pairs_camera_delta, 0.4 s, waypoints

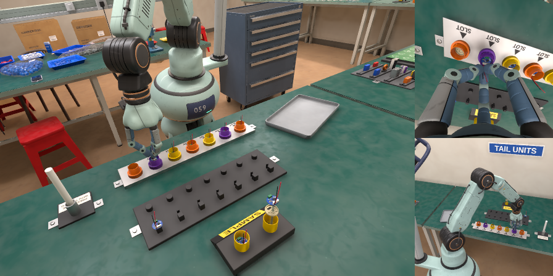R -151 36 620, 7 84 53, 96 -21 20, 1, tips 0 -9 146, 8 3 147, -7 4 147. Base. Camera 439, -9 -82 -57

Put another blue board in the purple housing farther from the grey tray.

position x=+1 y=+3 z=+2 grip=-1 thumb thumb_x=+0 thumb_y=+0 thumb_z=+0 index index_x=-2 index_y=-1 index_z=-1 middle middle_x=+1 middle_y=-1 middle_z=-1 | base forward=+0 left=+0 turn_left=+0.0
